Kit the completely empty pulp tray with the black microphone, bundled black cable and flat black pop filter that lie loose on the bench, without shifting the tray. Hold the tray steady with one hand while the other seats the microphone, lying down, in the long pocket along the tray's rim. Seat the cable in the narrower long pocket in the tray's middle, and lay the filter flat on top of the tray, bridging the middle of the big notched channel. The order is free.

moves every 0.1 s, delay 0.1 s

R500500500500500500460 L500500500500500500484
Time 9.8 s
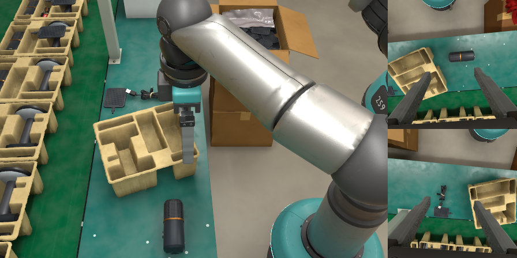C549 R496621435500600500506500400080e555576462 L502624349500600500505500400080e550574301

R499501499500501500460 L500501500501499500500
R498502499499503500460 L500503499501497499500
R496504497499507500460 L500507497503494497500
R494506495498512499462 L499512495504490496500
R492507492497515499500 L499516493506487495500
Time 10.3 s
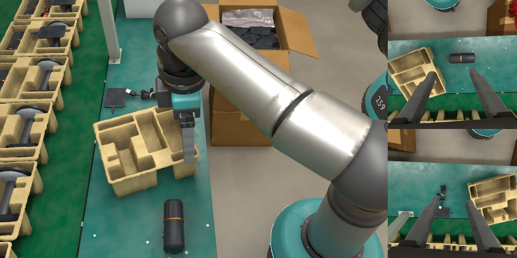C549 R494623433501600498495498400041e554577461 L502627348504600505514504401064e549576300

R491508492497517500500 L499517493507485494500
R490509492497518500500 L499517493507484493500
R490509492497519499500 L498517493507484494500
R490509491497519499500 L498518493507484494500
R490509491497518500500 L498518493507484494500
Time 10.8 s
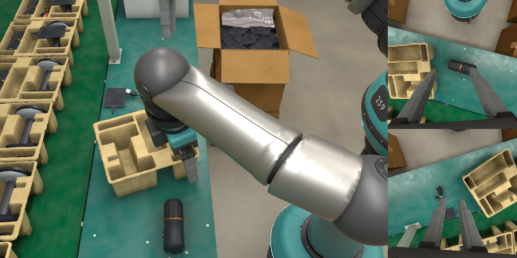C549 R489628429501600493462493408021e550579457 L501636344512597520544513411064e550583294

R490508492496518500500 L498518493507484494500
R490509492496518499500 L498517494507484494500
R490509492497518499500 L498517493507484493500
R490509492497518500500 L498517493507484493500
R490509492497518500500 L497517493507484494500
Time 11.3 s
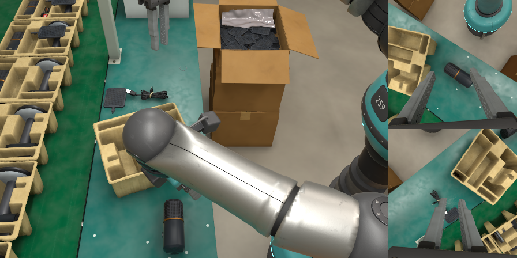C549 R484633424498599487433489427021e548582455 L500646340515592537570516430064e551591288

R490508491497518500500 L497517494507484494500
R490508492497518500500 L497517493507485494500
R490509493496518499500e497501495 L497517493507485494500
R489509492496518499500 L497516493507484494500e507509490
R489508492497518500500 L497516493506484494500
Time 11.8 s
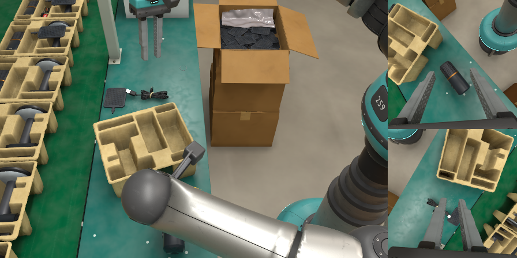C549 R479637420495598482414487451021e546583452 L498654337513585551587515453064e554598283

R490509492497518500500 L497517493506484494500
R490509492497518500500 L497518493507484494500
R489509492497518499500 L496517492507484494500
R489509493497518499500 L496516492507484494500
R489508493497518500500 L496515493507485494500
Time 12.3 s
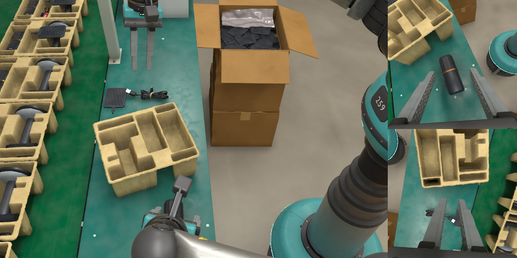C549 R473642416489597480402486484021e544585449 L496663333505577564598507484064e558604278

R490508492497518500500 L496515494506486495500
R490509492496518500500 L497512494505489496500
R489509493496518500500 L499508496503493497500
R489509493497518499500 L499503499501496499500
R489509492497518499500 L500501500
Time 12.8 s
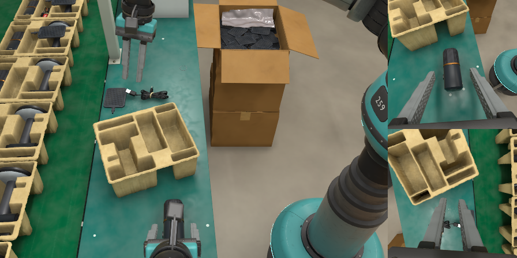C549 R467646412483596478403487519021e542587447 L495669330497571570600500504064e561610275

R490509493497518500500
R490508493497518500500
R489508493497518499500
R489509493497518499500
R490509493497518500500
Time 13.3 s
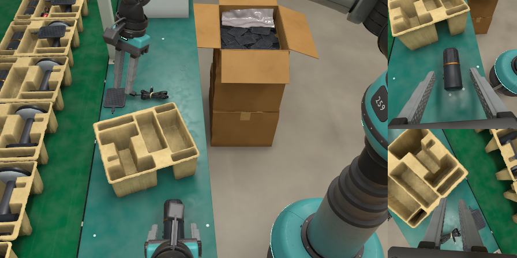C549 R461652407477595480416491554021e539590440 L495670330496571570600500505064e561610275

R490509493497518500500
R489509492496518500500
R489509493497518500500
R490508494497518500500
R490508493497518499500
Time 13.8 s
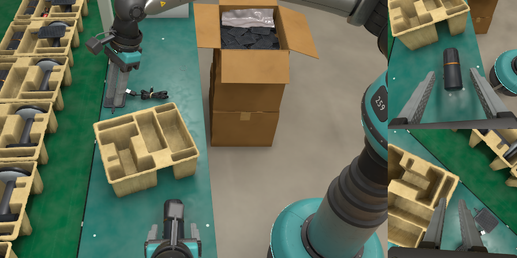C549 R456656404472594483437495577021e537593436 L495669330496571570600500505064e561610275

R490509494497518499500
R491508494497516500500
R493505496498512500500
R495504497499508500500
R497503498499505500500
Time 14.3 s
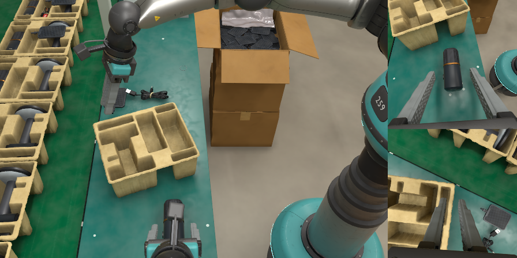C549 R451660401469594487462500592021e535596427 L495669330496571570600500505064e561610275

hold
hold
R500500499 L500501500
R500504499 L499506499
R499510499 L499512499
R498515500 L499518499501499500500
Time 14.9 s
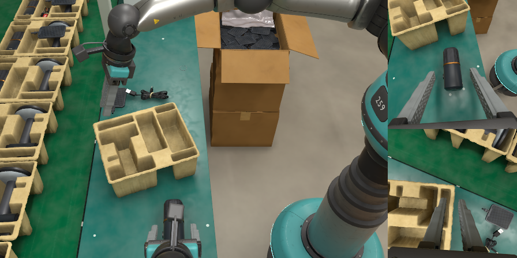C549 R451662401468594487464500593021e534598426 L495671330496571570600500505064e561611276

R498518499 L498522498
R499517499 L499522499
R500515499 L500518500
R500511501 L500515500
R500509501 L500512500
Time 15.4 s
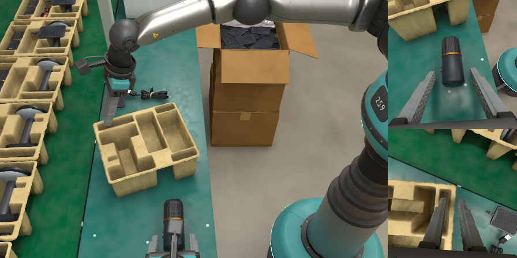C549 R450669400468594487464500593021e534603424 L494681329496570571600500506064e560616278

R499505500 L500508500
hold
hold
R500501500500500500487 L500500500499500500460
L500500499499500500460
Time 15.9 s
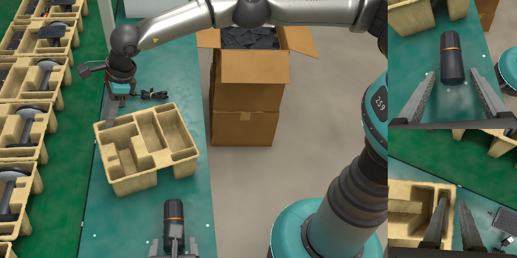C549 R450672400468594487464500593021e534604423 L494684329496570571600500506064e560618279

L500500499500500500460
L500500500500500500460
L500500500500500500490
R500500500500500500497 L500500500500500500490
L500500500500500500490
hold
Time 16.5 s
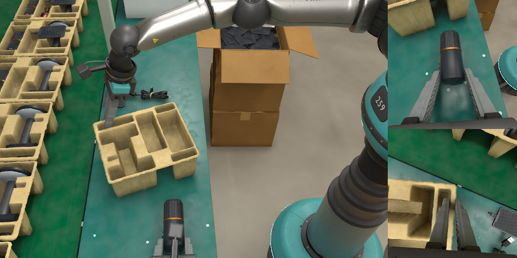C549 R450672400468594487464500593010e534604423 L494684329496571571600500506044e560618279

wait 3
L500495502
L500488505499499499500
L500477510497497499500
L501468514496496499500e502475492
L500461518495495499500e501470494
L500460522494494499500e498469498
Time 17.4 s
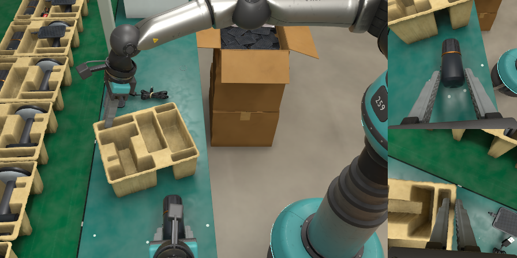C549 R450672400468594487464501593010e534604423 L494675333494574567600499509045e560611276

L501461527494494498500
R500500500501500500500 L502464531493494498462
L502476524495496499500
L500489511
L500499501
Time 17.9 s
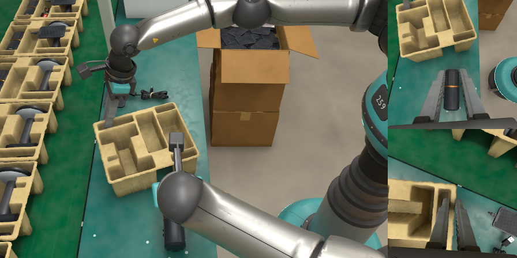C549 R450672400468594487464500593010e534604422 L495656347490581558598499519022e559596278

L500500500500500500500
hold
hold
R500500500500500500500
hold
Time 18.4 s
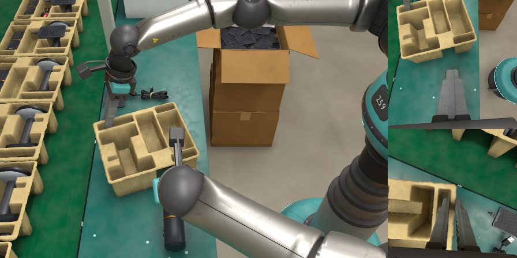C549 R450672400468594487464500593010e534604422 L495656347489581557598499519000e558595278

hold
hold
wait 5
L500503496501501500540
L500508491503502501540
L499515482505503501540
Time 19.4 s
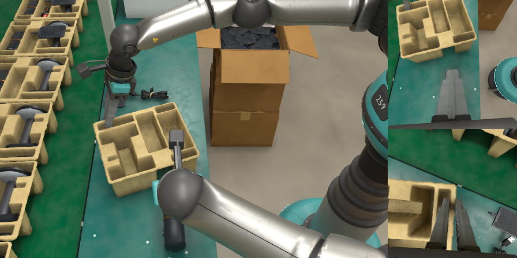C549 R450672400468594487464501593010e534604422 L495657346490581558598499519003e559596278

L499520475507504501540
L499523471508505502540
L500522472507506502539
L500516480505504501500
L500510488504502501500
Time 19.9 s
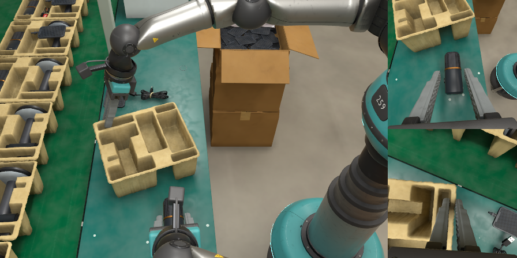C549 R450672400468594487464501593010e534604423 L495668332493572569599500510048e562607274

L500505494
L500502498
hold
hold
L500506500
L499513500
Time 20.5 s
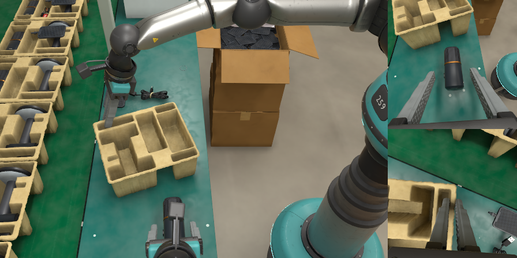C549 R450672400468594487464501593010e534604422 L495670330493571571600500509064e563609274

L499519500
L500521500
L500520500
L500518500
L500516500
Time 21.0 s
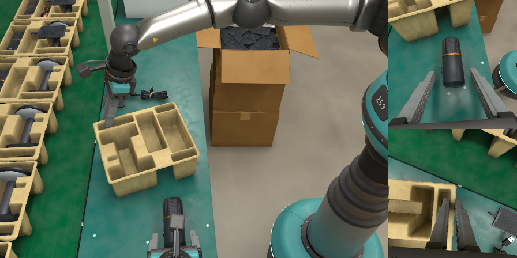C549 R450672400468594487464501593010e534604423 L494680330493571571600500509064e561614276

L500512500
L500507500
L500502500
hold
L500500500500500500460
